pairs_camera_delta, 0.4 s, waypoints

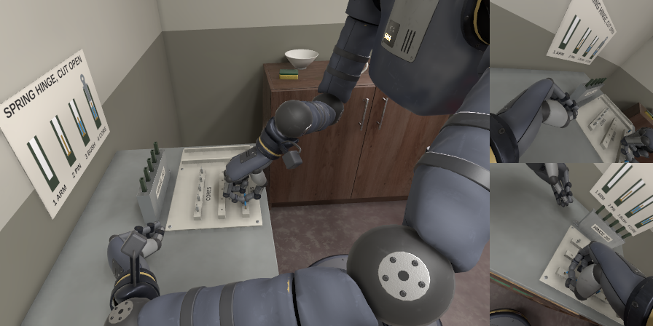R -2 88 685, 4 82 58, -100 6 -2, 0, tips 17 39 106, 19 52 108, 6 43 73, -10 40 65, -21 40 58. L -170 127 576, 32 -24 91, 94 17 -29, 0, tips 14 -39 123, 22 -48 125, 4 -49 125, -12 -51 122, -28 -53 110. Base. Camera 499, -3 -81 -58

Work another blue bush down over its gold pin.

R: position x=+1 y=+2 z=+2 thumb thumb_x=+0 thumb_y=+1 thumb_z=+0 index index_x=+0 index_y=-1 index_z=-1 middle middle_x=+0 middle_y=+0 middle_z=+0 ring ring_x=+0 ring_y=+0 ring_z=+0 little little_x=+0 little_y=-1 little_z=+0 | L: position x=+1 y=+0 z=+0 rotation rx=+0.0 ry=-0.2 rz=-0.1 thumb thumb_x=+1 thumb_y=-3 thumb_z=+0 index index_x=+1 index_y=-2 index_z=+0 middle middle_x=+0 middle_y=+0 middle_z=-1 ring ring_x=+0 ring_y=+0 ring_z=+0 little little_x=+0 little_y=+0 little_z=+0 | base forward=+0 left=+0 turn_left=+0.0
